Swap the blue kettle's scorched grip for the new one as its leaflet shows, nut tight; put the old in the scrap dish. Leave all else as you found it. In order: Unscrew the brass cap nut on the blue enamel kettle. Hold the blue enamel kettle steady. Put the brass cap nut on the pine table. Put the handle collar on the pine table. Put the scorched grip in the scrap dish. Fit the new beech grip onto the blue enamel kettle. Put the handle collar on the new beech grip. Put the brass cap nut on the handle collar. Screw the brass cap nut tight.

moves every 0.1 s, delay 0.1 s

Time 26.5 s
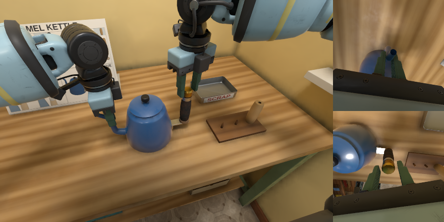C545 R517571341500600500589500547041e586518309 L462588328500600500470500595014e404536277

R500500501500554501500e499491497
R500500500499555500500
R500500500499555500500
R500500500500554500500
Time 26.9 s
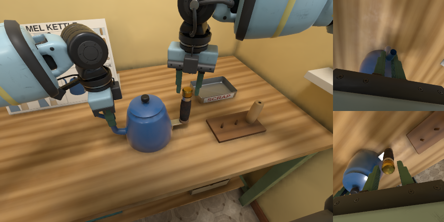C545 R517571341500600500595500467041e586515308 L462588328500600500470500595014e404536277

R500500500500554500500
R500500500500555500500e497489496
R500500500500555500500
R500499500500551500500
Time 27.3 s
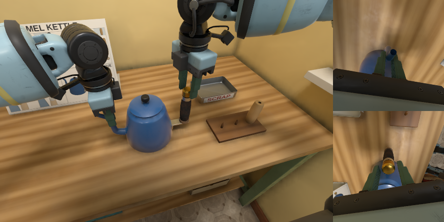C545 R517571341500600500541500409041e585511306 L462588328500600500470500596014e404536277

R500500500499532500500
hold
hold
R500500500500500500460
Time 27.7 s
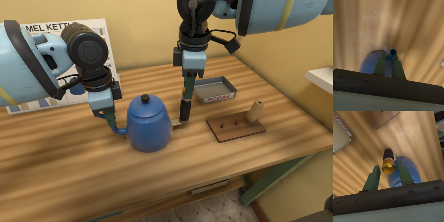C545 R517571341500600500493500400041e584509305 L462588328500600500470500596014e404536277

hold
hold
hold
hold
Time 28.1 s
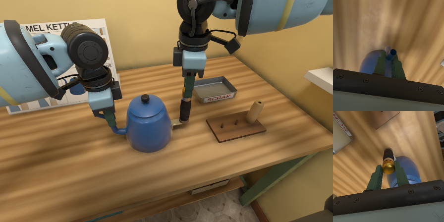C545 R517571341500600500493500400029e584509305 L462588328500600500470500596014e404536277

hold
R500500500500477500500
R500500500501454500500e503506502
R500500500501446500500
R500500500500446500500
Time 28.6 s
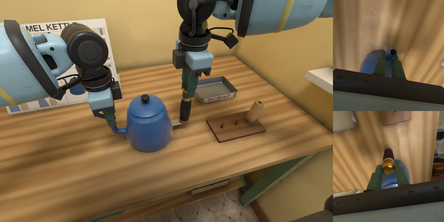C545 R517571341500600500536500407029e584511306 L462588328500600500470500596014e404536277

R500500500501445500500
R500500500501445500500e503507502
R500500500500445500500
R500500500500446500500
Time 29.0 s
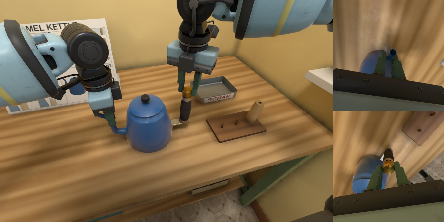C545 R517571341500600500592500462029e585514307 L462588328500600500471500596014e404536277

R500500499500445500500
R500500499500445500500e501506502
R500500499500445501500
R500500500500445501500
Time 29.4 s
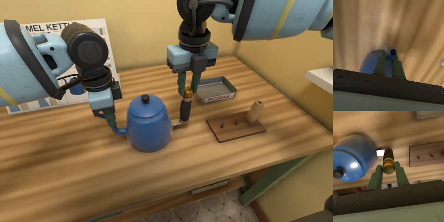C545 R517571341500600500591500541029e586518309 L462588328500600500471500596014e404536277

R500500500500446500500
R500500500500446500500e501505501
R500500500500445500500
R500500500500445500500
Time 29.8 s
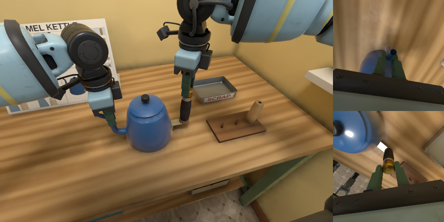C545 R517570341500600500533500595029e586521310 L462588328500600500471500596014e404535277

R500500500500446501500
R500500500500446500500e501505501
R500500500500445500500
R500500500500445500500
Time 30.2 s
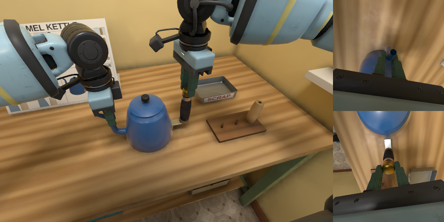C545 R517570341500600500454500589029e586524310 L462588328500600500470500596014e404536277

R500500500501445500500e500503501
R500500500501445500500
R500500500500445500500
R500500500500445500500
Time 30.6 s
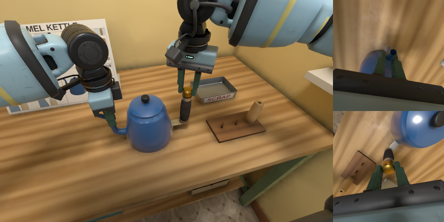C545 R517571341500600500404500527029e586526311 L462588328500600500470500596014e404536277

R500500500500446501500e500504501
R499500500500446501500
R499500500500445500500
R499500500500448501512
